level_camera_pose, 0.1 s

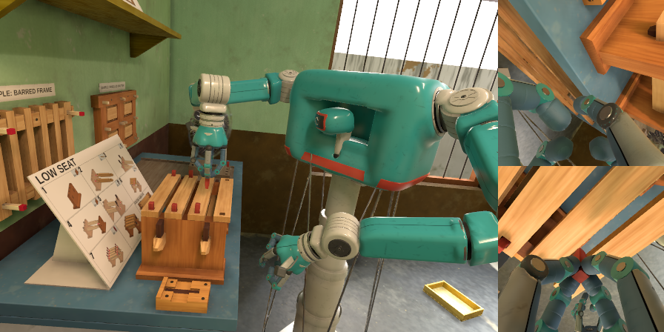R -81 258 709, 0 100 -2, 100 0 3, 5, tips 0 -10 122, 10 0 122, 0 9 122, -10 0 122. L 78 425 575, -61 68 40, -79 -52 -32, 6, tips 0 0 123, 19 0 91, 0 -19 91, -19 0 91. Base. Camera 505, 3 31 95, 99 -10 0
R480564427500600498600500503005t500500500i500500500m500500500r500500500 L520606394439568540421448468006t500500500i500500500m500500500r500500500 B500500500

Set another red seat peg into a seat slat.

R487565417500600498600500503000t500519488i475500482m500473479r524500483 Li499500501m500499500r501500501
